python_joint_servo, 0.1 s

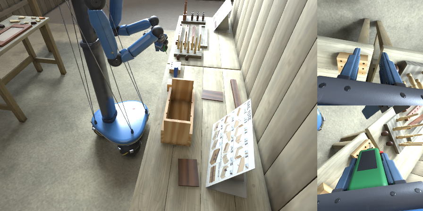R joints -30 2 119 30 -94 60, 394 90 259, 8 62 -78, 32 72 61, 46. L joints 6 -20 131 0 -103 -6, 324 240 161, 12 1 -99, -1 100 1, 40. Torso joints 757. Base. Camera 593 -1278 993, -12 71 -69, 99 17 -1
right.servo_j([-0.516, 0.035, 2.080, 0.526, -1.649, 1.046])
right.gripper.move(0.046)
left.servo_j([0.104, -0.356, 2.278, 0.001, -1.803, -0.099])
left.gripper.move(0.040)
torso.move(0.757)
base.move(0.000, 0.000, 0.000)

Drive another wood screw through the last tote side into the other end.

right.servo_j([-0.588, 0.234, 1.864, 0.391, -1.758, 1.004])
right.gripper.move(0.037)
left.servo_j([0.106, -0.356, 2.277, 0.002, -1.803, -0.100])
